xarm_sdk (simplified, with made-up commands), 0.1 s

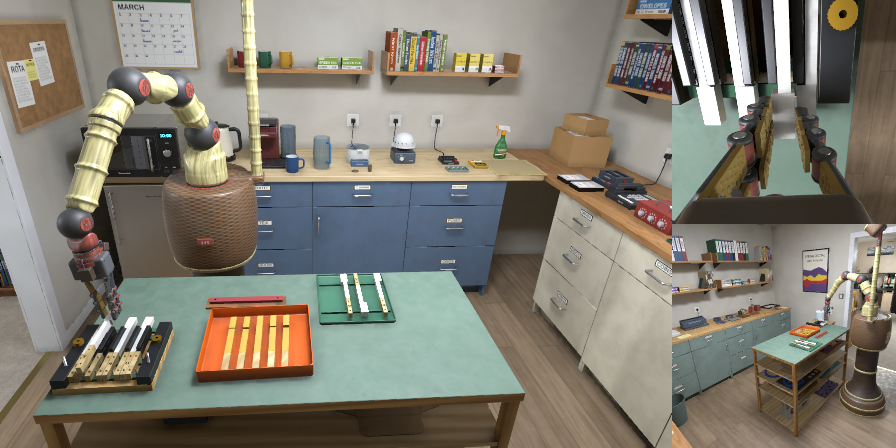R 641 -191 91, -1 11 -99, -1 -99 -11, 21. Base. Camera 1715 333 853, -90 10 -42, 10 99 2
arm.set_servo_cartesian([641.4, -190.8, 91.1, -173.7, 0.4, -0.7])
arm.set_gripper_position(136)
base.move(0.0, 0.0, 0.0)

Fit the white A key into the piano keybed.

arm.set_servo_cartesian([641.7, -191.8, 84.6, -171.8, 0.4, -0.7])
arm.set_gripper_position(76)
